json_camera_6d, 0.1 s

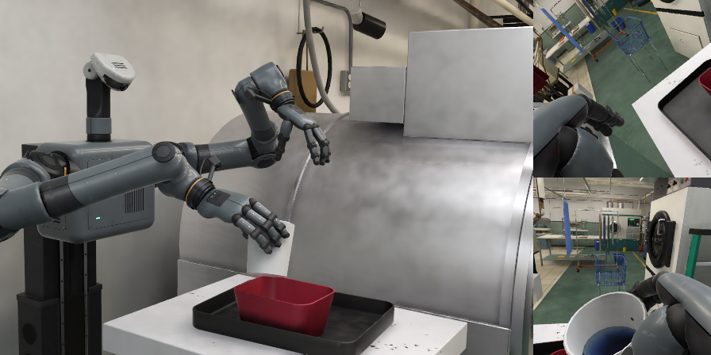R -3 116 1213, 61 75 26, 53 -13 -84, 76, tips 17 3 125, 28 97 124, 6 94 125, -17 91 121. L 78 -49 1552, -2 99 12, -83 -9 55, 96, tips 17 13 122, 29 -106 123, 6 -107 125, -18 -107 121. Camera 470, 2 -99 -12
{"right": {"position": [-0.003, 0.116, 1.213], "rotation": [0.595, -0.647, 0.476, 0.527, -0.133, -0.839], "gripper": 0.076, "thumb": [0.017, 0.003, 0.125], "index": [0.028, 0.097, 0.124], "middle": [0.006, 0.094, 0.125], "ring": [-0.017, 0.091, 0.121]}, "left": {"position": [0.078, -0.049, 1.552], "rotation": [-0.554, 0.088, -0.828, -0.832, -0.086, 0.548], "gripper": 0.096, "thumb": [0.017, 0.013, 0.122], "index": [0.029, -0.106, 0.123], "middle": [0.006, -0.107, 0.125], "ring": [-0.018, -0.107, 0.121]}}

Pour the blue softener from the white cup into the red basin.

{"right": {"position": [0.002, 0.121, 1.187], "rotation": [0.624, -0.599, 0.502, 0.488, -0.203, -0.849], "gripper": 0.061, "thumb": [0.020, 0.028, 0.123], "index": [0.027, 0.082, 0.126], "middle": [0.006, 0.088, 0.125], "ring": [-0.017, 0.092, 0.121]}, "left": {"position": [0.078, -0.049, 1.552], "rotation": [-0.554, 0.088, -0.828, -0.832, -0.086, 0.548], "gripper": 0.096, "thumb": [0.017, 0.013, 0.122], "index": [0.029, -0.106, 0.123], "middle": [0.006, -0.107, 0.125], "ring": [-0.018, -0.107, 0.121]}}
